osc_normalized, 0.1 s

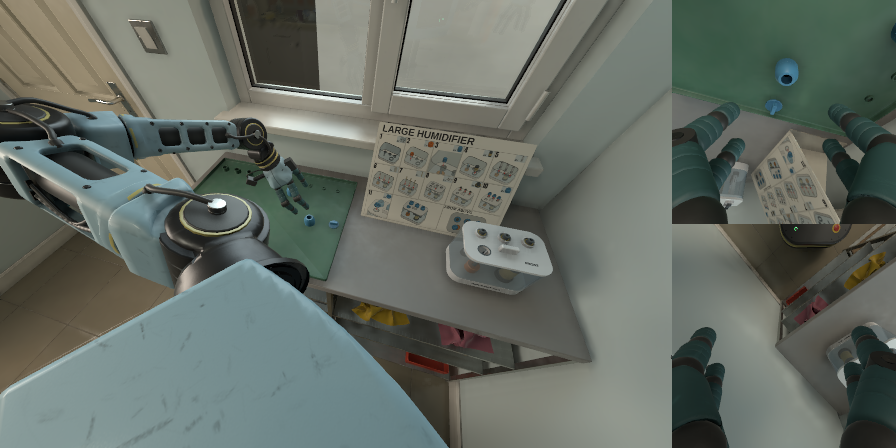R 431 -197 334, 0 0 -100, 0 100 0, 112, tips 19 -66 131, 19 66 131, -19 66 131, -19 -66 131. L 285 505 135, 36 -21 -91, 49 87 -1, 75, tips 18 45 131, 19 -46 131, -19 -45 131, -19 45 131. Base. Head 54 52. Camera 95 62 605, 36 50 -79, 81 -59 0

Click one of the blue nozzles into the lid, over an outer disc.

[0.004, 0.002, -0.001, 0.000, 0.000, 0.000, -1.00, 0.000, 0.000, 0.000, 0.000, 0.000, 0.000, 0.000, 0.000, 0.000, 0.000, 0.000, 0.000, 0.022, -0.010, -0.078, 0.000, 0.000, 0.000, -0.34, 0.000, 0.000, 0.000, 0.000, 0.000, 0.000, 0.000, 0.000, 0.000, 0.000, 0.000, 0.000, 0.000, 0.000, 0.000, 0.000, 0.000]
